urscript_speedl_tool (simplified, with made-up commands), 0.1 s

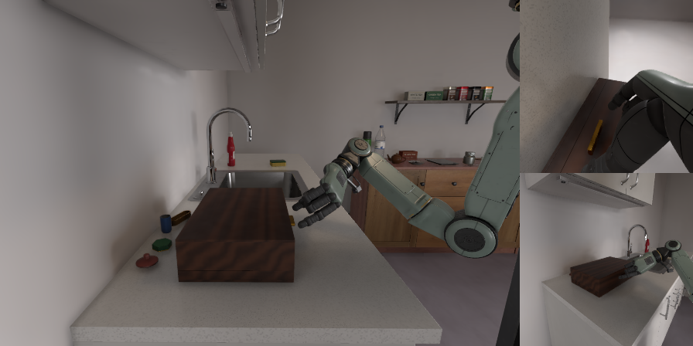R 109 274 675, -82 57 0, 0 0 -100, 67, tips 19 -2 149, 19 115 150, 8 52 89, -13 48 80. Base. Camera 354, 0 23 97, 100 0 0

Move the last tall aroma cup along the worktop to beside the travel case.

speedl(in_tool([-0.050, -0.001, -0.164, 0.00, 0.03, 0.00]), a=5)
rq_move(104)
set_thumb([0.000, 0.000, 0.000])
set_index([0.000, 0.000, 0.000])
set_middle([0.000, 0.000, 0.000])
set_ring([0.000, 0.000, 0.000])
set_base([0.000, 0.000, 0.00])
